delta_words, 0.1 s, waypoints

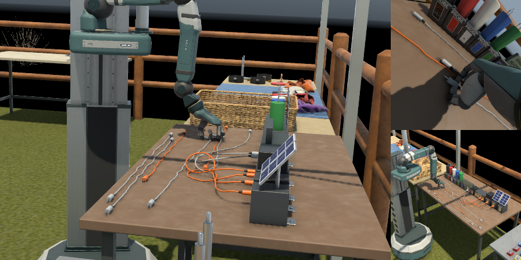R 83 502 2159, 1 100 3, 97 0 -26, 4, tips 17 33 106, 18 61 108, 6 43 74. Base. Camera 498, 1 21 98, 100 -4 0

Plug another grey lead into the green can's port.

R left 1 down 2 tipaway 0 close 1t500500500i500496500m500500500 B500500500
